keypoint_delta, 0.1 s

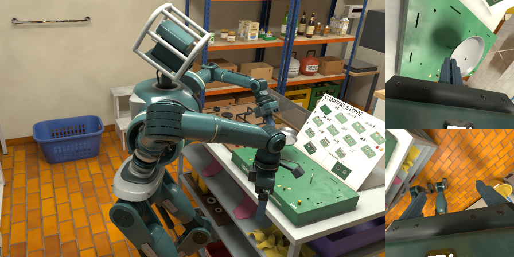R 221 626 780, 0 100 0, -19 0 -98, 110. L 381 675 1343, 32 82 -47, 46 -57 -68, 1. Base. Camera 1662, 2 45 89, 100 -4 0

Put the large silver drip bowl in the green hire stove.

R500500500 L500500500498503502503497496 B508497509
